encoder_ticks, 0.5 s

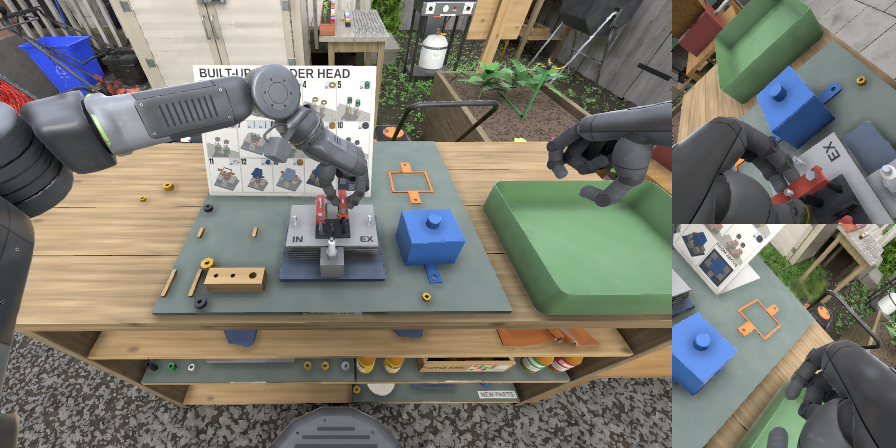R joints 140 81 -108 122 94 -78 27, 369 -328 245, 0 -1 -100, 97 26 0, 16, tips 18 25 106, 17 68 108, 6 43 74, -10 40 66, -22 39 59. L joints 102 25 -96 86 119 -57 -36, 462 -16 139, 3 -1 -100, -1 100 -1, 11, tips 15 -34 124, 24 -60 125, 7 -59 126, -10 -42 56, -22 -42 51. Torso joints 270. Base. Head 0 45. Camera 72 -3 493, 68 0 -73, 0 -100 0
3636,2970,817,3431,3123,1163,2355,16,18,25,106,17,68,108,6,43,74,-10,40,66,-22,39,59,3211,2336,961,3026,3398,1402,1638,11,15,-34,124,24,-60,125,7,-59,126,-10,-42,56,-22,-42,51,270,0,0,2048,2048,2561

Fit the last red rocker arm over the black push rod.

3636,2970,817,3431,3123,1163,2355,16,18,25,107,18,68,108,6,43,74,-10,40,66,-21,39,59,3201,2336,959,3026,3392,1409,1635,0,17,-52,118,23,-53,123,6,-49,122,-10,-42,57,-21,-42,51,270,0,0,2048,2049,2561
